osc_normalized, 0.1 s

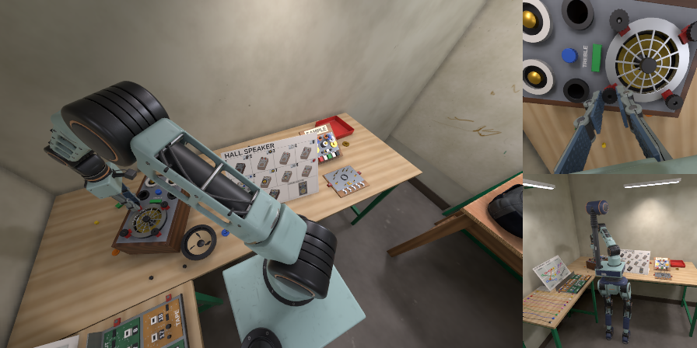R 480 418 956, 0 1 -100, -100 1 0, 23. Base. Head -24 52. Camera -11 105 1549, 56 -25 -79, -41 -91 0

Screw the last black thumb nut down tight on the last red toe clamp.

[0.002, 0.002, 0.000, 0.000, 0.000, 0.000, 0.45, 0.000, 0.000, 0.000, 0.000, 0.000]
